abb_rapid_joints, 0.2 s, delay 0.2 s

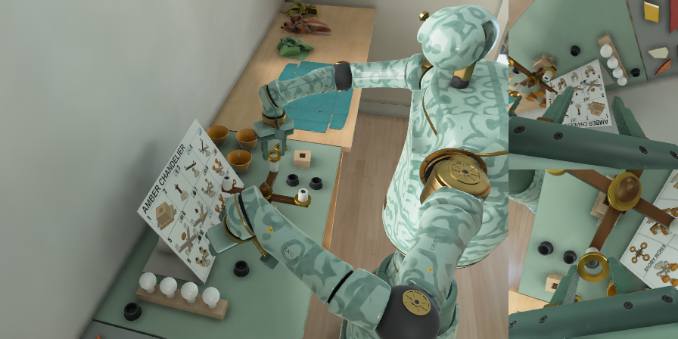R joints 73 25 -69 90 114 -125 155, 500 -115 189, 0 1 -100, 79 62 0, 47. L joints 102 79 -88 107 125 -83 8, 481 365 325, 35 -33 -88, 68 73 -1, 62. Torso joints 359. Base. Camera 247 920 1047, 22 -72 -66, -96 -27 -3
T_ROB_R: MoveAbsJ [73.4,24.9,-69.0,90.3,113.5,-124.9,155.4], vmax, fine, tool0;
T_ROB_R: g_MoveTo 47.4;
T_ROB_L: MoveAbsJ [102.2,79.4,-88.1,107.5,124.9,-82.6,8.5], vmax, fine, tool0;
T_ROB_L: g_MoveTo 62.5;
Set_torso [358.9];
Set_base [0.0,0.0,0.0];

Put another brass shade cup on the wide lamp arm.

T_ROB_R: MoveAbsJ [72.3,24.9,-69.2,90.7,111.8,-124.1,154.7], vmax, fine, tool0;
T_ROB_R: g_MoveTo 37.6;
Set_base [0.0,-0.1,0.0];
